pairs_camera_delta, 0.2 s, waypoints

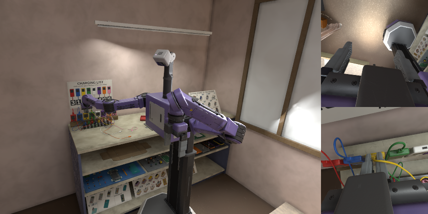R -712 40 1822, -37 54 76, 85 -13 51, 11. L 58 171 803, -4 95 30, -51 -28 81, 94. Base. Camera 753, 4 -95 -30

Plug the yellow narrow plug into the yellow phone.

R: position x=-1 y=+10 z=+4 rotation rx=-0.9 ry=+0.0 rz=-0.4 grip=-11 | L: position x=-1 y=-1 z=+1 | base forward=+0 left=+0 turn_left=+0.0
